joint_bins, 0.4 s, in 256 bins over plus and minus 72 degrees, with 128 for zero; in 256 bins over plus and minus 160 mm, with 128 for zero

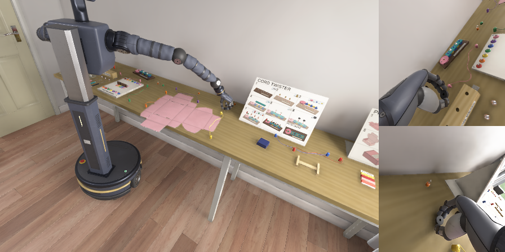R joints 54 81 -119 35 121 -20 38, 248 -890 18, 0 0 -100, 17 -99 0, 21, tips 15 29 124, 24 65 125, 7 65 125, -10 40 66, -22 39 59. L joints 69 57 -82 110 70 -48 10, 520 170 133, 1 0 -100, -70 71 -1, 19, tips 15 -30 125, 24 -63 125, 6 -64 126, -9 -41 62, -21 -39 57. Torso joints 730. Base. Camera -1022 -819 723, 80 12 -59, 20 -98 8

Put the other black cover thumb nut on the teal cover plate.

133 131 127 132 121 127 132 11 128 131 127 128 125 128 128 126 128 128 128 125 128 128 126 128 128 128 128 128 128 128 10 128 128 128 128 128 128 128 128 128 128 128 128 128 128 128 128 128 128 128
